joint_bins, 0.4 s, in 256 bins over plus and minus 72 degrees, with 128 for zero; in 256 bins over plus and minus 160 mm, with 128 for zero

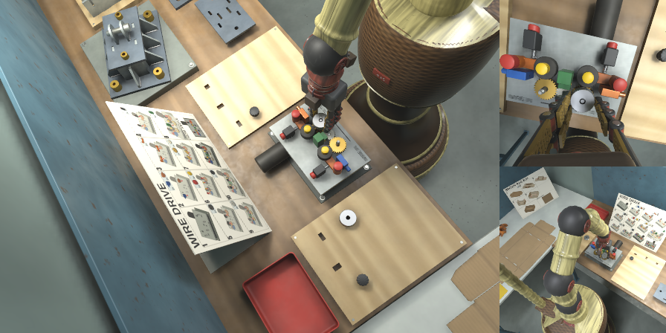R joints 0 4 35 113 0 28 -5, 453 5 86, 0 0 -100, 8 -100 0, 40. Torso joints 268. Camera 776 287 1007, -11 -33 -94, -72 68 -15

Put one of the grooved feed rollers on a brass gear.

128 130 129 127 128 126 128 62 128
